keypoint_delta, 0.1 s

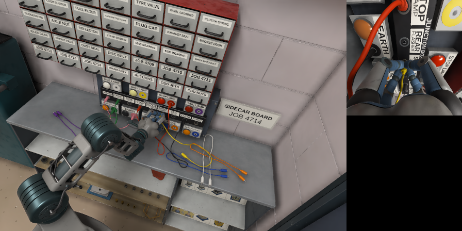R 46 807 802, 47 10 88, 66 -70 -27, 6, tips 0 -10 156, 11 0 154, 0 15 158, -17 0 157. Base. Camera 1644, 10 70 71, 99 -14 0

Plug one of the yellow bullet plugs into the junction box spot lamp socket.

R501500502504496499495505503t500528480i484500490m500478488r516500491 B500500500
